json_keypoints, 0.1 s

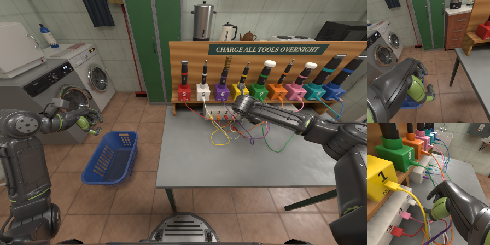R 587 -341 96, 46 -4 -89, -1 -100 4, 14, tips 15 26 124, 15 67 125, 6 43 74, -10 40 66, -22 39 60. L 442 335 181, 16 -44 -88, -96 -28 -4, 17, tips 17 -25 106, 17 -69 107, 6 -44 74, -10 -40 66, -22 -39 59. Base. Head 0 46. Camera 103 0 556, 69 0 -72, 0 -100 0
{"right": {"points": [532.5, -336.7, 202.3, 587.6, -324.3, 95.1, 587.2, -358.2, 96.3], "thumb": [15.3, 26.1, 124.5], "index": [15.2, 66.6, 125.3], "middle": [6.3, 43.5, 74.4], "ring": [-9.9, 40.2, 66.2], "little": [-21.7, 39.4, 59.6]}, "left": {"points": [422.5, 387.8, 286.8, 424.5, 330.2, 179.9, 459.7, 340.5, 181.3], "thumb": [16.9, -24.7, 106.0], "index": [17.1, -69.3, 107.5], "middle": [6.3, -43.6, 74.2], "ring": [-10.1, -40.2, 66.0], "little": [-21.6, -38.9, 59.4]}, "base": [0.0, 0.0, 0.000], "head": [0.000, 0.801]}

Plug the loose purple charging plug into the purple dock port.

{"right": {"points": [538.0, -329.5, 198.7, 593.1, -316.9, 91.5, 592.8, -351.0, 92.7], "thumb": [15.3, 26.0, 124.5], "index": [15.0, 67.0, 125.3], "middle": [6.3, 43.9, 74.1], "ring": [-10.0, 40.1, 65.8], "little": [-21.0, 38.9, 59.1]}, "left": {"points": [422.8, 387.8, 286.6, 424.5, 330.1, 179.8, 460.1, 340.5, 181.2], "thumb": [16.8, -24.1, 106.5], "index": [16.8, -69.5, 107.5], "middle": [6.3, -43.6, 74.3], "ring": [-10.2, -40.3, 65.7], "little": [-21.2, -38.8, 58.5]}, "base": [0.0, 0.0, 0.001], "head": [-0.002, 0.800]}
